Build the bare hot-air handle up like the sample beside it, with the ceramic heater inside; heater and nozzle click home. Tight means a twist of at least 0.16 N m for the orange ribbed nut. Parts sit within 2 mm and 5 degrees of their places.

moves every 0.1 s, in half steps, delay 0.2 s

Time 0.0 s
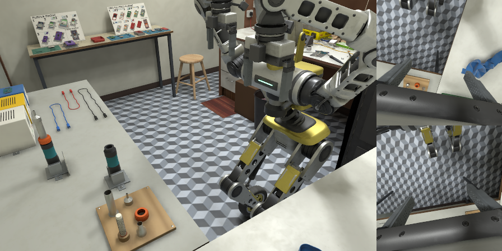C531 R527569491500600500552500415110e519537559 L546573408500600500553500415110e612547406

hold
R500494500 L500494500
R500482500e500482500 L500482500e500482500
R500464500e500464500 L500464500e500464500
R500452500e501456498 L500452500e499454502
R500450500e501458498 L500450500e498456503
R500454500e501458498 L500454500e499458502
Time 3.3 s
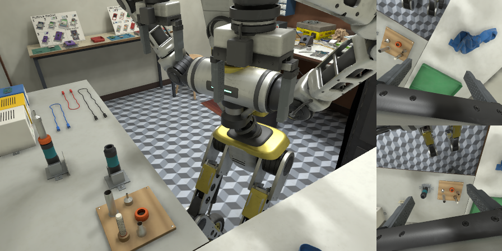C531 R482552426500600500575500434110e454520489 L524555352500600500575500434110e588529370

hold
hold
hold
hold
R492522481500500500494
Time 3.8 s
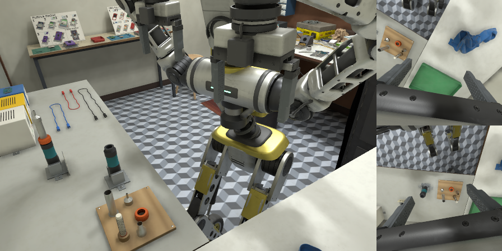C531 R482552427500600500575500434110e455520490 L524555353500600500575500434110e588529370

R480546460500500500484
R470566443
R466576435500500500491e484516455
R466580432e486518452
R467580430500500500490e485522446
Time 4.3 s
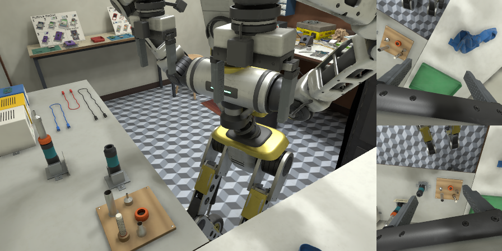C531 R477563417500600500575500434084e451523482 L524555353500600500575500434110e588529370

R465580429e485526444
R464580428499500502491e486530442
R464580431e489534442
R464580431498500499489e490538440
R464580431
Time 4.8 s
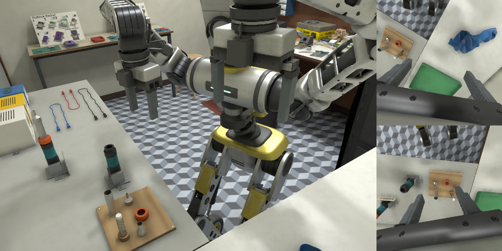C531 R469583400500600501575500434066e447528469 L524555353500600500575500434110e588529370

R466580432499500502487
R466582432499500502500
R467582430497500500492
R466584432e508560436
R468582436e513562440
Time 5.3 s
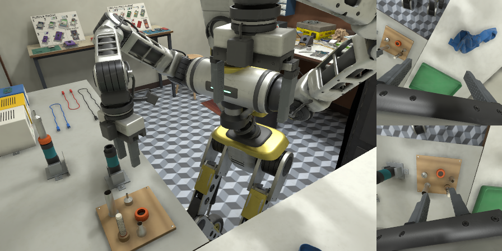C531 R459605382500600500575500434042e445541452 L524555353500600500575500434110e588529370

R474572448e513558450
R480560463
R490534480
R496512492
R500500497500500500500
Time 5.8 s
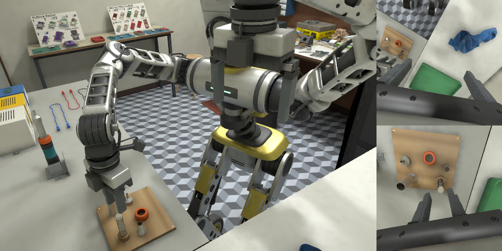C531 R451627366500600500575500434034e448558437 L524555353500600500575500434110e588529370

R500500500
hold
hold
hold
hold
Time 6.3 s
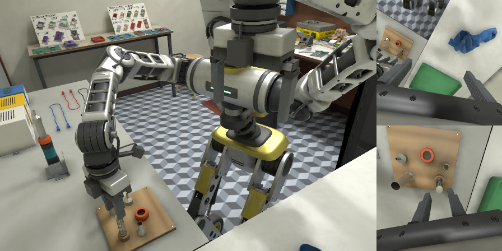C531 R451628366500600500575500434034e448559436 L524555353500600500575500434110e588529370

R502516501
R506534502
R504548501
R502552501
R499540502
R500520500
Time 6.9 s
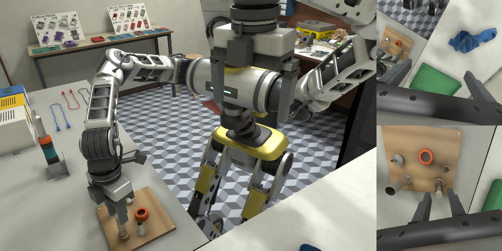C531 R452634366500600500575500434034e447561436 L524555353500600500575500434110e588529370

hold
hold
R500500500
hold
R500500500500500500466
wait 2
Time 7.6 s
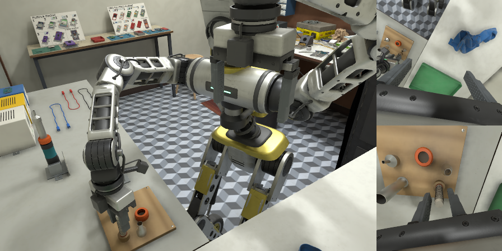C531 R452639366500600500575500434034e447564435 L524555353500600500575500434110e588529370

hold
hold
hold
R500474500
R499448504
R495424516e499452522
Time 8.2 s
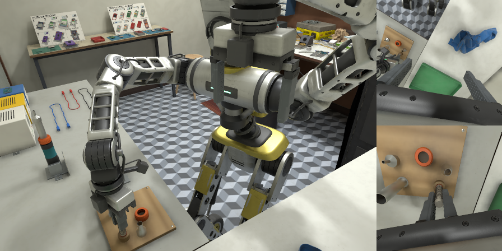C531 R452637366500600500575500434015e447563435 L524555353500600500575500434110e588529370

R490416530
R484418548
R482428564
R477438575
R475448581
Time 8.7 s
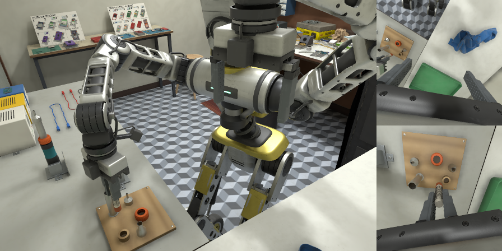C531 R449618374500600499575500434015e445552443 L524555353500600500575500434110e588529370

R474458585e472462584
R473464590e475466586
R472468591
R472472591
R471478593
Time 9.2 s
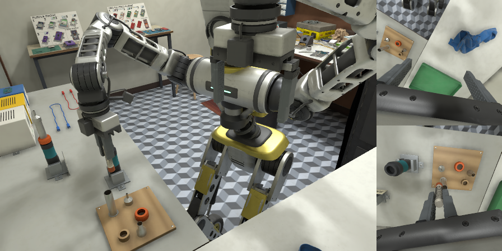C531 R443606397500600499575499434015e436541466 L524555353500600500575500434110e588529370

R472482591e473516592
R474492585e477526585
R478504573
R486512545
R494512515
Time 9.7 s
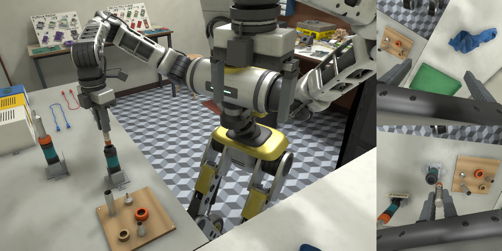C531 R435601421500600499575499434015e430542492 L524555353500600500575500434110e588529370

R499508502
hold
hold
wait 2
R498506496
R498512496
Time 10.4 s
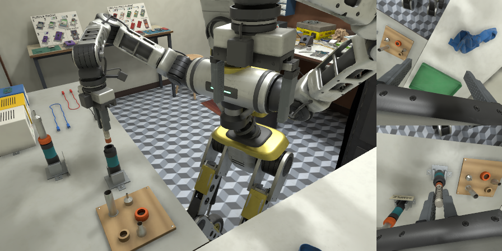C531 R434603425500600500575500434015e428545497 L524555353500600500575500434110e588529370

R498516496
R500516500
R500514500e490516500
R500510500e488518499
R499508502e493510500
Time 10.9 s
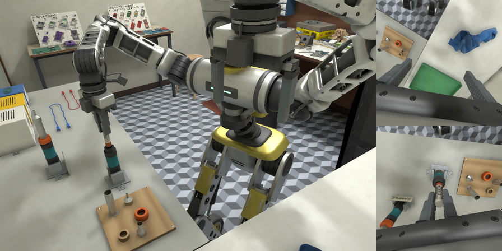C531 R434607425500600500575500434015e427546496 L524555353500600500575500434110e588529370

R500506500e497504500
hold
R500502500
hold
hold
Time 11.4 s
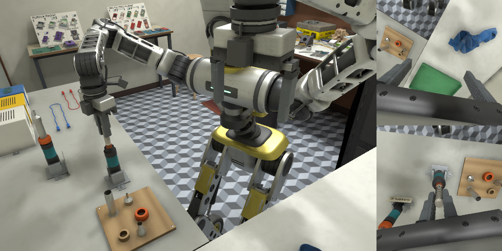C531 R434609425500600500575500434015e426549496 L524555353500600500575500434110e588529370

R500506500
R500512500
R500516500
R500516500
R500520500
R500526500
hold
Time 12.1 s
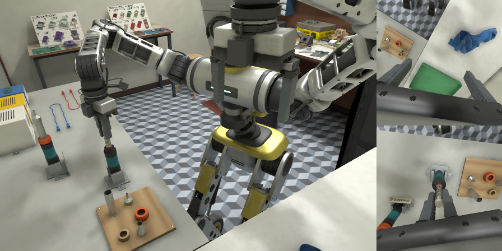C531 R434610425500600500575500434015e425549496 L524555353500600500575500434110e588529370

hold
hold
R500514500
R500504500
R500498500
R500496500
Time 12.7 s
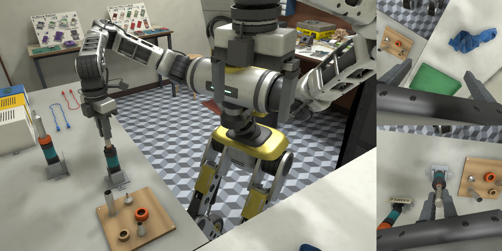C531 R434611425500600500575500434015e425550496 L524555353500600500575500434110e588529370

hold
hold
R501498498500500500516
hold
R500500500
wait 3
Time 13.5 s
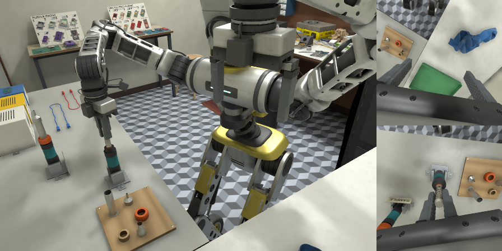C531 R434611425500600500575500434015e425550496 L524555353500600500575500434110e588529370

hold
hold
R500476500
R501450498
R505434484e516470485
R507438468501500498503e519466464
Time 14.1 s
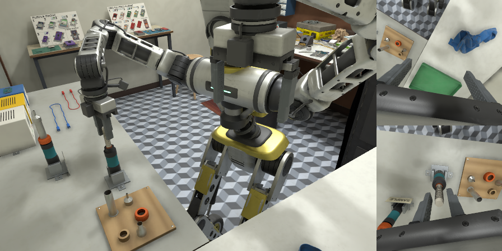C531 R434609425500600500575500434031e425549496 L524555353500600500575500434110e588529370

R509474442e514476441
R513516422500500500505
R513544415
R514554418
R513560422
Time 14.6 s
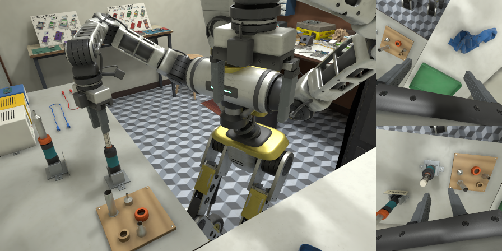C531 R436599413500600500575500434036e429543485 L524555353500600500575500434110e588529370

R512564427499500502504
R511570436e513528432
R509574444e513532440
R506568462e505532456
R503556480e499526474
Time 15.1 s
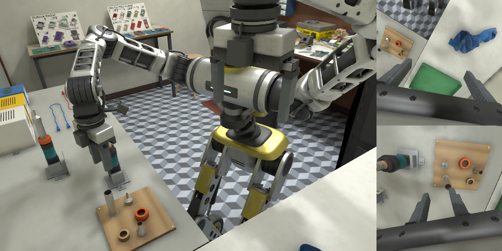C531 R439618391500600500575501434040e432551460 L524555353500600500575500434110e588529370

R499532492e498514489
R500512497
R500502500
hold
hold
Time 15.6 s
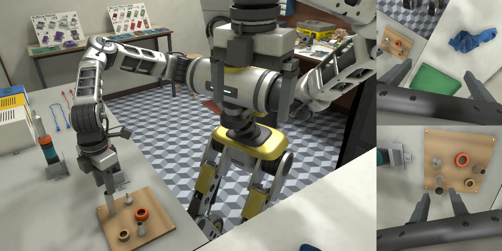C531 R440628386500600500575500434040e432555456 L524555353500600500575500434110e588529370

hold
R500516500
R500534500
R500552500
R501556498
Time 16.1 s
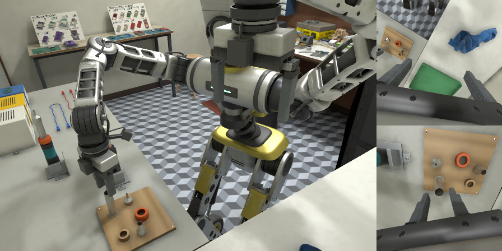C531 R440630387499600500575500434040e432556456 L524555353500600500575500434110e588529370

R500540500
R500518500
R500506500
R500502500
hold
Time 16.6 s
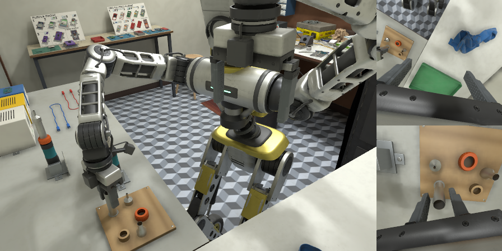C531 R440640387500600500575500434040e431561454 L524555353500600500575500434110e588529370

hold
R500500500500500500460
hold
hold
hold
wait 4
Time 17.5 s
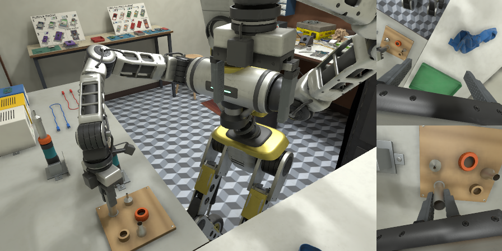C531 R440640387500600500575500434020e431561454 L524555353500600500575500434110e588529370

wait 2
R500474500
R499444502
R500418507e507458520
R499406514e508452526
R495404526e504454538
R493408540e500458547
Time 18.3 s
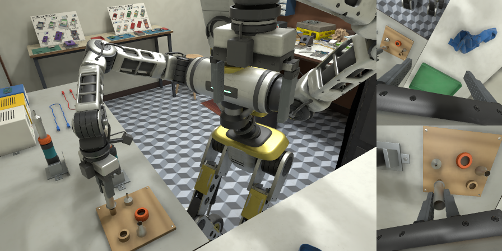C531 R440630387499600500575500434020e432556457 L524555353500600500575500434110e588529370

R492412551
R490418560
R488424566
R487428570501500498500
R487434575e498480573
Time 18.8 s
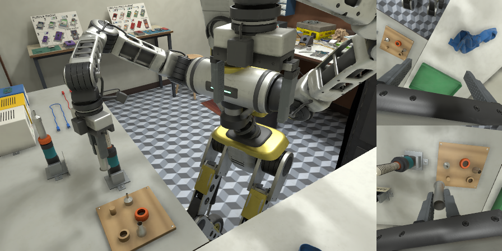C531 R438605399499600500575500434020e431545471 L524555353500600500575500434110e588529370

R487440578e502484574
R488454576
R489470569
R493490542
R498506516
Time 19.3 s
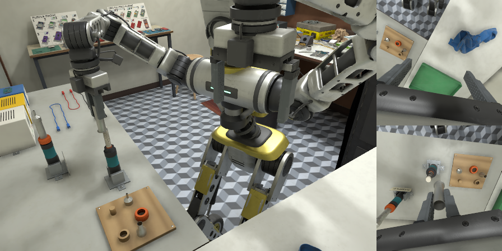C531 R435588419500600499575500434020e431541491 L524555353500600500575500434110e588529370

R499508502
hold
hold
hold
hold
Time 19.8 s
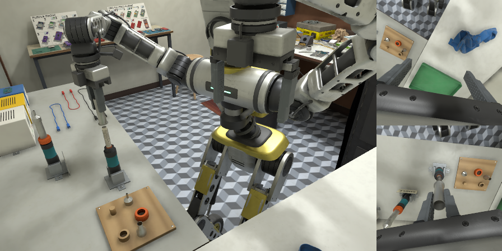C531 R434587425500600500575500434020e430542496 L524555353500600500575500434110e588529370

R500518500
R500536500
R500556500
R500568500e488518503
R498568499e489516502
R500560500e490516500
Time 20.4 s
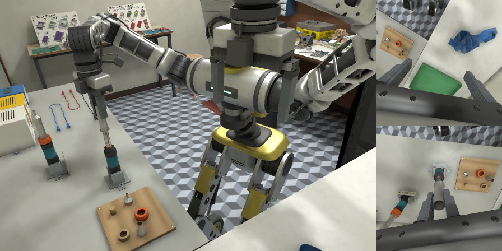C531 R434594425500600500575500434020e428545496 L524555353500600500575500434110e588529370

R500544500
R500526500
R500512500
R500508500
hold
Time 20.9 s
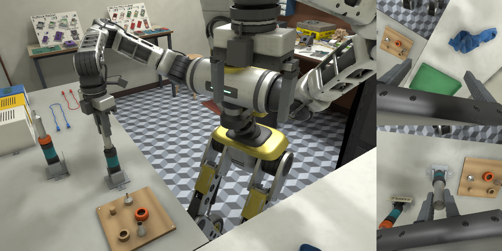C531 R434608425500600500575500434020e426549496 L524555353500600500575500434110e588529370

hold
R499500502
R500494503
R502492501
hold
R500502500
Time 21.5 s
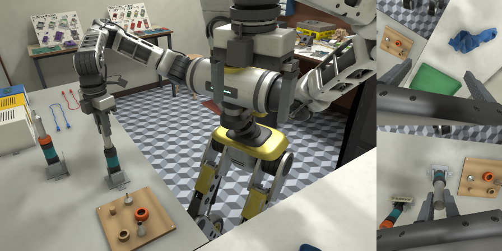C531 R434608425500600500575500434020e426549497 L524555353500600500575500434110e588529370

R500508500
R500510500
R498508499
hold
hold
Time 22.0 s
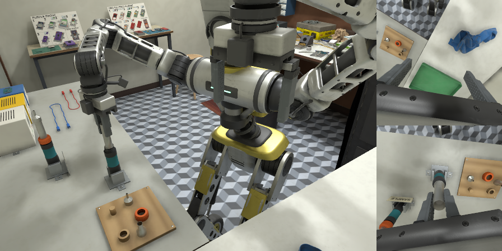C531 R434608425500600500575500434020e426549496 L524555353500600500575500434110e588529370

R498500499
R498494499
R498492499
hold
R500504500
R500510500
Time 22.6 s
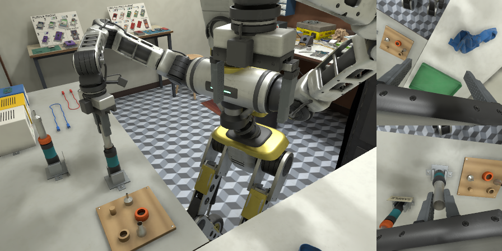C531 R433607425500600500575500434020e426549496 L524555353500600500575500434110e588529370

R500510500
R500506500
R500504500
hold
hold
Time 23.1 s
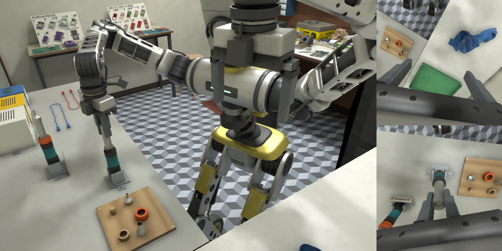C531 R434609425500600500575500434020e425550496 L524555353500600500575500434110e588529370

R500502500500500500517
R500500500
hold
hold
hold
hold
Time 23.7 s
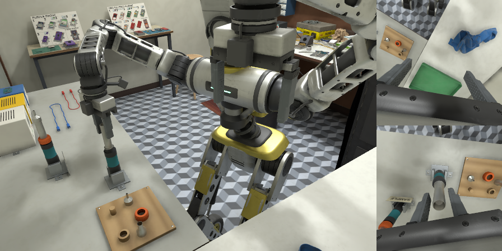C531 R434609425500600500575500434037e425550496 L524555353500600500575500434110e588529370

R500472500
R502444497e513476500
R513434480500496500500e519466482
R526442459500494500506
R541480438500492500500
R552522424500488500504
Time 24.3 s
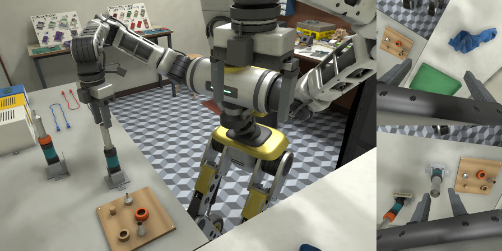C531 R435597422500600500576500435037e428545495 L524555353500600500575500434110e588529370

R553546419500488500500e516496412
R551554421500490500504e520502413
R551560425500490500500e519512414
R548566429498490499504e517522418
R543572432498490499500e517528423
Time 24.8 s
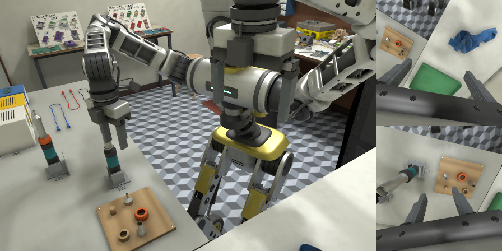C531 R449605401500600500582500443052e432542474 L524555353500600500575500434110e588529370

R538578439499490502500
R533588450499492502500
R524592461498494499500
R514584475
R507568488e506528475
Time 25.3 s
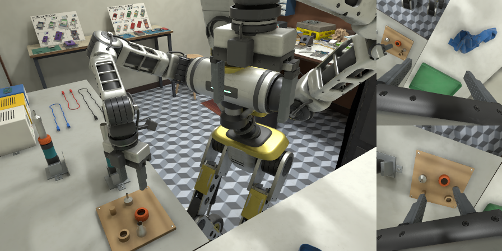C531 R460627385500600500587501450056e437551452 L524555353500600500575500434110e588529370

R504538495e504512488
R501514498
hold
hold
hold
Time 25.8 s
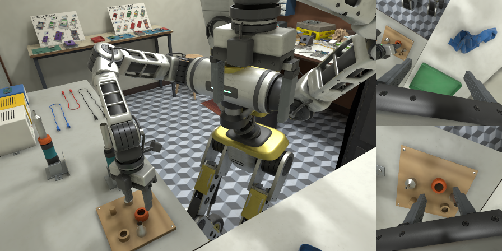C531 R461639382500600500587500451056e438558446 L524555353500600500575500434110e588529370

R500518503
R500540503
R500548503
R500542500
R500528500
R500516500
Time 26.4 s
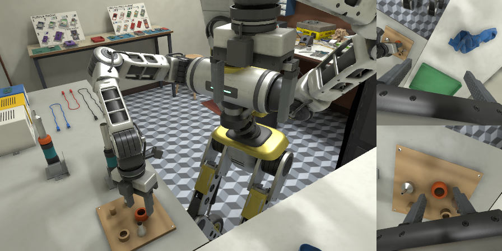C531 R461646383500600500587500451056e438562445 L524555353500600500575500434110e588529370

hold
hold
hold
R500500500500500500460
R500500500500500500460
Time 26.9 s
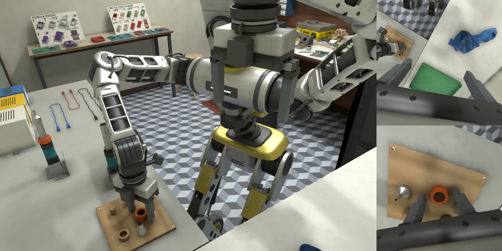C531 R461650383500600500587500451056e438564444 L524555353500600500575500434110e588529370

R500500500500500500460
R500500500500500500490
R500500500500500500490
R500500500500500500490
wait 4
R499474502
R496444505
R490420513500502500500
